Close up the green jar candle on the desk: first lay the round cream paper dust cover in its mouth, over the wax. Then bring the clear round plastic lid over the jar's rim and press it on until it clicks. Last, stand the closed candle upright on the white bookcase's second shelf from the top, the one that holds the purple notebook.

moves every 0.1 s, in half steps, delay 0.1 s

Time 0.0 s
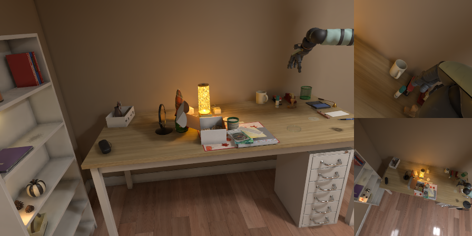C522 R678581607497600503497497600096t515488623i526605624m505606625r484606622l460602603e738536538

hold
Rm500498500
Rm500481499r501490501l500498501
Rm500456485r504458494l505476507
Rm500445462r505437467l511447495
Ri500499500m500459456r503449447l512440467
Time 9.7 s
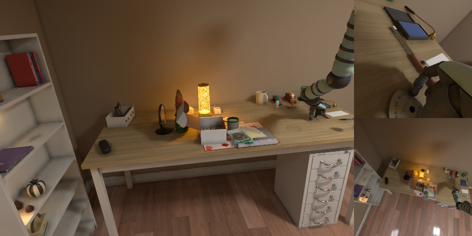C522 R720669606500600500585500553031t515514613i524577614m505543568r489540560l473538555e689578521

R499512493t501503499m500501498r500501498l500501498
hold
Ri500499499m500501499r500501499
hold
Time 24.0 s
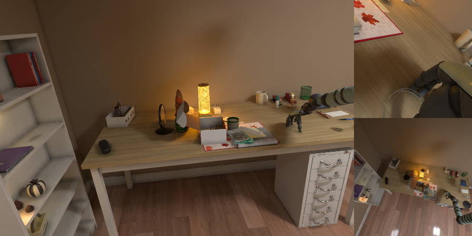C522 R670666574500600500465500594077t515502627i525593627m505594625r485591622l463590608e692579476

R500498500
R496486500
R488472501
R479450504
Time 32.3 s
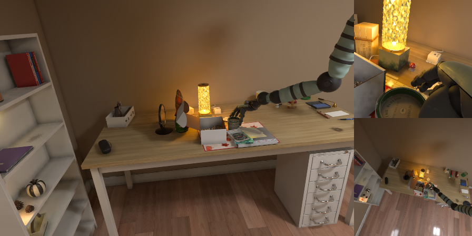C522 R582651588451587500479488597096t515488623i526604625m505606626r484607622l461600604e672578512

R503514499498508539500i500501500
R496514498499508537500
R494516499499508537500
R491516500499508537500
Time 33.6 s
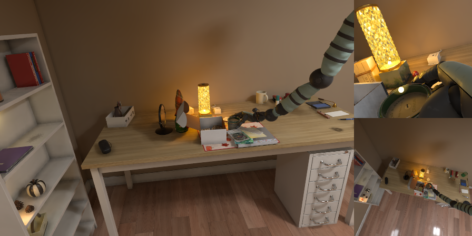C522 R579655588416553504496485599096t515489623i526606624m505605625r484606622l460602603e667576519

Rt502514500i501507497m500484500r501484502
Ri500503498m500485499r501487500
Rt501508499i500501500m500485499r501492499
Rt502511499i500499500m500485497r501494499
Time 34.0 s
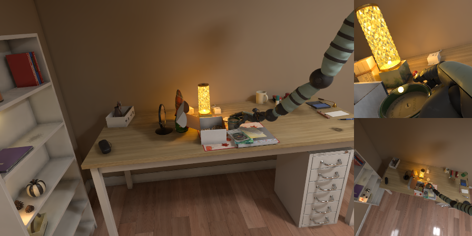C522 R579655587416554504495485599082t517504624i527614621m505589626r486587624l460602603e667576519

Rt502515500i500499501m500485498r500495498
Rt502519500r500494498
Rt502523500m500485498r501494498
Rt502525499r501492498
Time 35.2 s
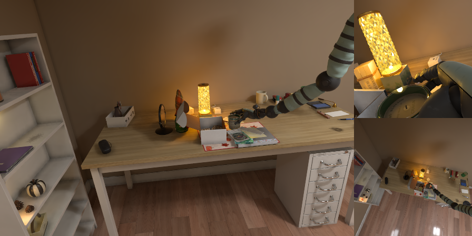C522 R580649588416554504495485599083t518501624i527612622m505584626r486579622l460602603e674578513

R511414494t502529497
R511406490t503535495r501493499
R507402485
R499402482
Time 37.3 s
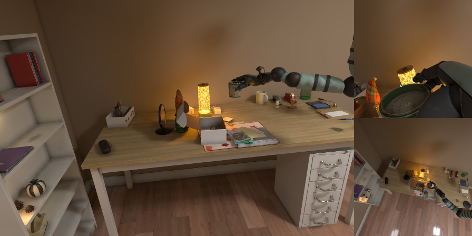C522 R576591569416554506498485599078t523507624i527612622m505589626r486581622l460602603e691581496

B482514500
B479516500
B475519500
B472522500
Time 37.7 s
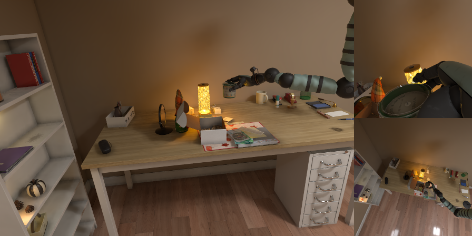C522 R565591568416554506498485599078t523507624i527612622m505589626r486581622l460602603e678581494

B468524501
B465526501
B462529500
B460532500
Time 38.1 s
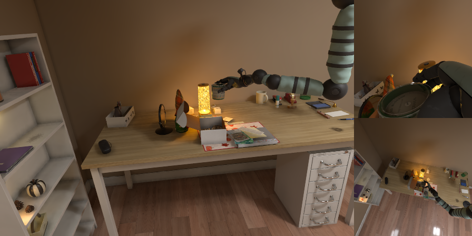C522 R547591565416553506497485599078t523507624i527612622m505589626r486581622l460602603e659581492

B457534500
B454536500
B451537500
B449539500
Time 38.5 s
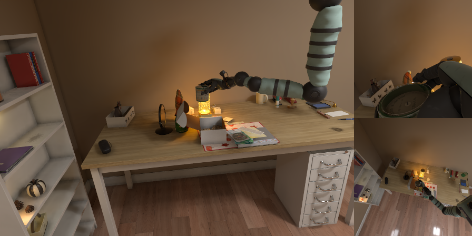C522 R522591563416553506497485599078t523507624i527612622m505589626r486581622l460602603e633581490

B447540500
B446541501
B445542501
B444544500
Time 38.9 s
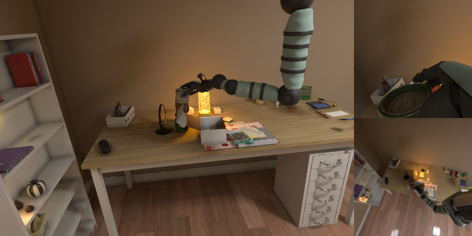C522 R496590559416553506497485599078t523507624i527612622m505589626r486581622l460602603e611581487

B443545500
B442544500
B441544500
B441545501
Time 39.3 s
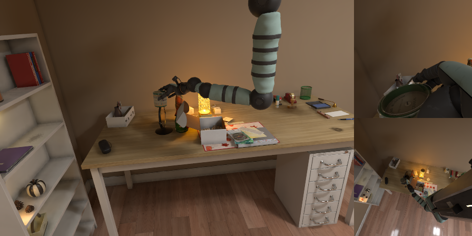C522 R461590555416553506497485599078t523507624i527612622m505589626r486581622l460602603e571581482

B442545501
B443544500
B444544500
B444543500
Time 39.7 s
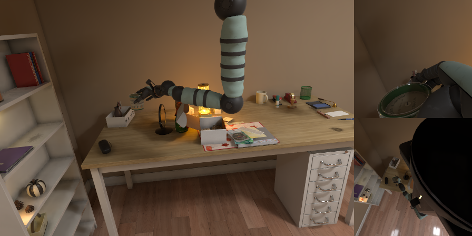C522 R432590552416553506497485599078t523507624i527612622m505589626r486581622l460602603e547581480

B445542500
B447541500
B449539501
B451538501
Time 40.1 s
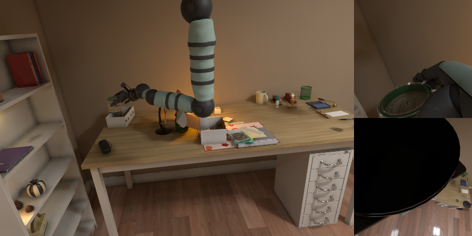C522 R402590548416553506497485599078t523507624i527612622m505589626r486581622l460602603e516581476

B453536500
B455534500
B458532500
B461531500
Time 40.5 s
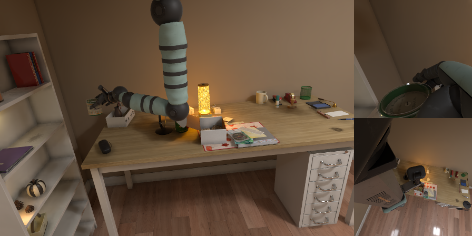C522 R372591544416553506497485599078t523507624i527612622m505589626r486581622l460602603e484581472

B464528500
B467525500
B470523500
B473520500
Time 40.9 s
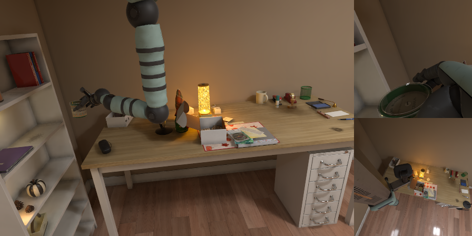C522 R355590542416553506497485599078t523507624i527612622m505589626r486581622l460602603e470581470

B477517501
B481515501
B485512500
B489509500
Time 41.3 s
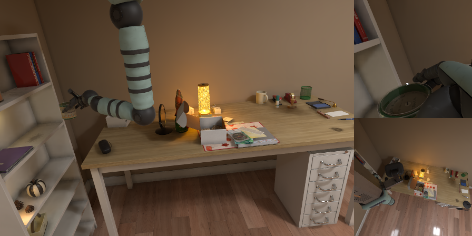C522 R340590541416553506497485599078t523507624i527612622m505589626r486581622l460602603e454581469

B493505500
B497503500
hold
hold
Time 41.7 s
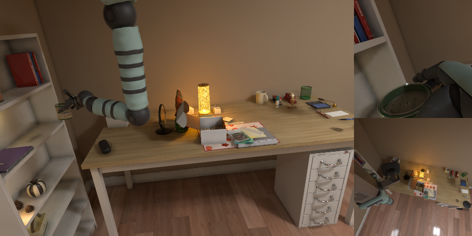C522 R337591540416554506497485599078t523507624i527612622m505589626r486581622l460602603e452581468

hold
hold
R488514503
R471530507
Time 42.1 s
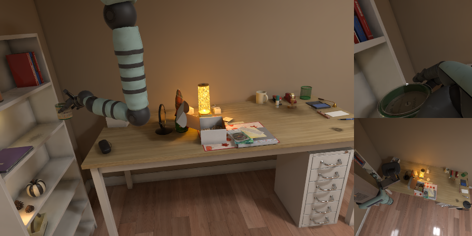C522 R337591541416553506497484599078t523507624i527612622m505589626r486581622l460602603e451581469

R452542509
R440548511500502500500
R424540508
R412528505
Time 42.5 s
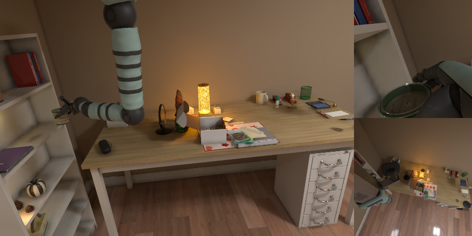C522 R328600542416553506497485599078t523507624i527612622m505589626r486581622l460602603e444581472

R406516500
R404510499
R404508499
R409510498
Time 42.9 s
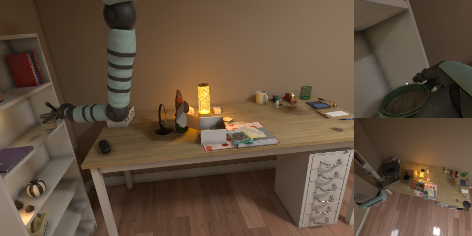C522 R305605543416553506498485599078t523507624i527612622m505589626r486581622l460602603e421576479

R422510498
R441510500
R463512499
R483514499
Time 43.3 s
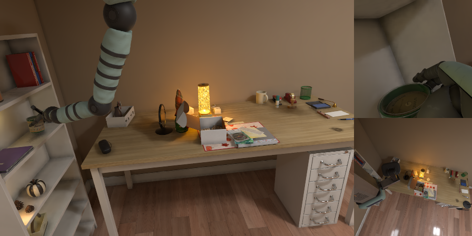C522 R289608542416553506498485599078t523507624i527612622m505589626r486581622l460602603e407569482

R494514499
R497510501
R497506501
R500506500
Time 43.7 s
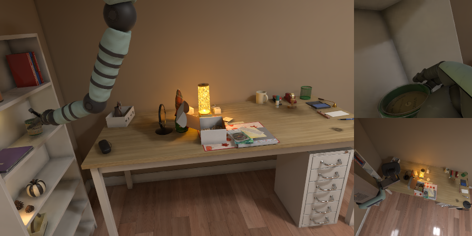C522 R287610542416553506498485599078t523507624i527612622m505589626r486581622l460602603e405568482

hold
hold
Rt495499500m500507500r499508500
Rt493487500m500516499r499515500
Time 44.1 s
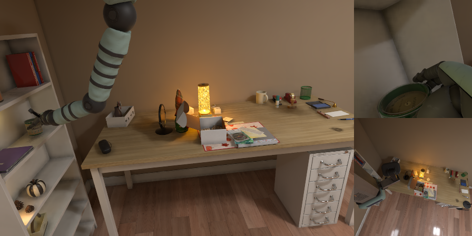C522 R287611542416553507498484599078t523508624i527612622m505589626r486581622l460602603e404568482

Rt493483499m500516499r499516499
R501502503t496482498m500516498r499516498
Rt497482496m500511499r499512498
Rt498488497m500506499r499508499
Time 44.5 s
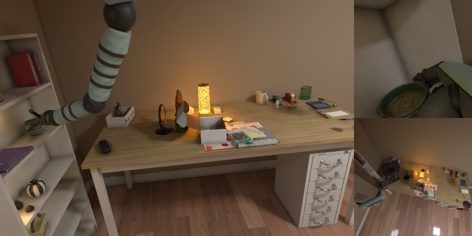C522 R287611542416553506498485599096t516492623i527612622m505606625r485599622l460602603e404568482

Rt499494498r499506500
Rt500499500r500505500
Rt500503501
hold
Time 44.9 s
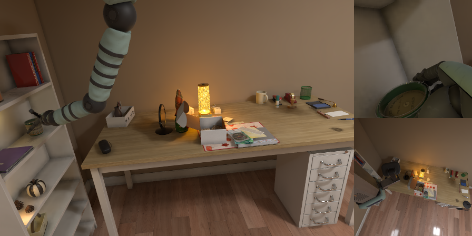C522 R287611542416553506498485599096t515481621i527612622m505612625r484610621l460602603e404568482

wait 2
R511498500
R526498501
R548498502
R563494502
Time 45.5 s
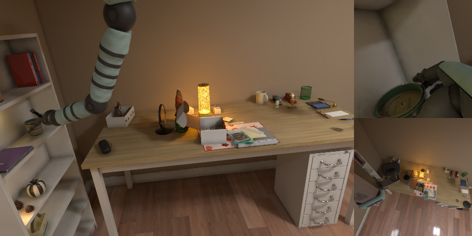C522 R290611542416554506498485599096t515483621i527612622m505612625r483611621l460602603e408570482

R581492501
R590488501
R596486501
R596484501
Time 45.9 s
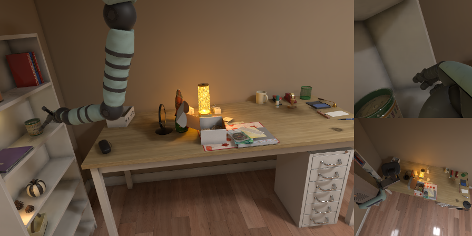C522 R309609543416554506498485599096t515483621i527612622m505612625r483611621l460602603e430579477

R595484503
R589482503
R572484501
R552488501
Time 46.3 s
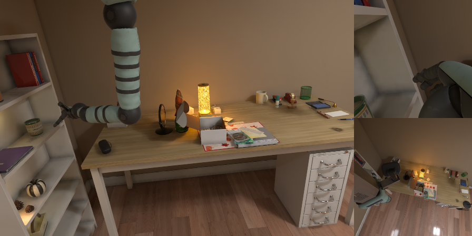C522 R328605543416554506498485599096t515483621i527612622m505612625r483611621l460602603e444581472

R526492501
hold
R498500499
hold
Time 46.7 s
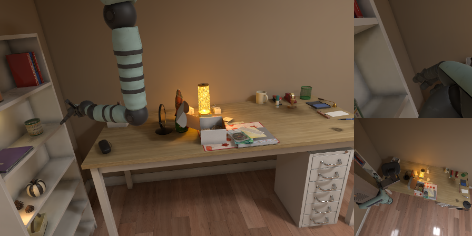C522 R335604543416553506498485599096t515483621i527612622m505612625r483611621l460602603e450581470

hold
hold
hold
hold
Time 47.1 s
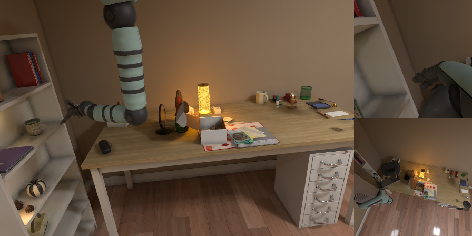C522 R335604543416553506498485599096t515483621i527612622m505612625r483611621l460602603e450581470

hold
hold
hold
hold
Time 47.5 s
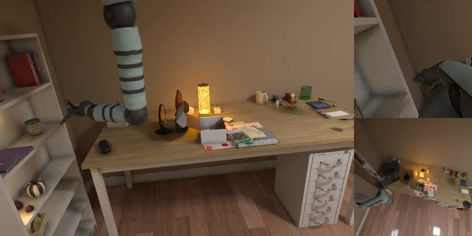C522 R335604543416553506498485599096t515483621i527612622m505612625r483611621l460602603e450581470

done
